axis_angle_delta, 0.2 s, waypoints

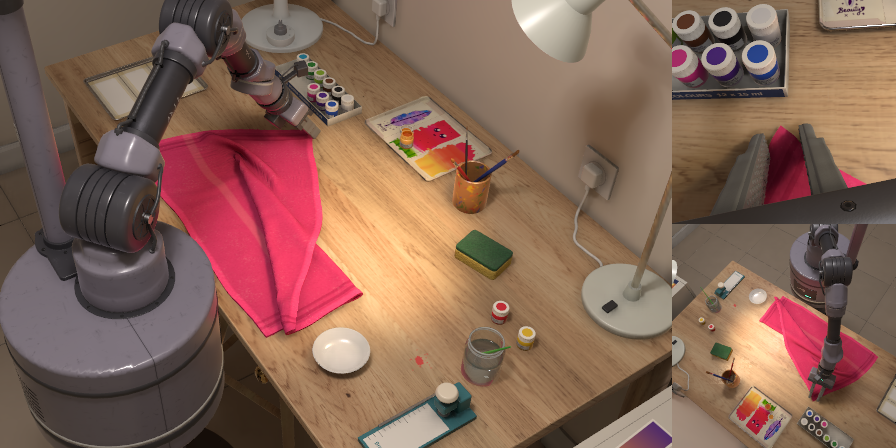R 596 352 19, 56 13 -82, 22 -98 0, 29. Camera -266 -1028 1321, 40 59 -70, 84 -55 2

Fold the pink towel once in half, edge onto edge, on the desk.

position: 0.0 0.0 -0.1; rotation: -0.14 0.71 0.69 0.3; gripper: 2.4
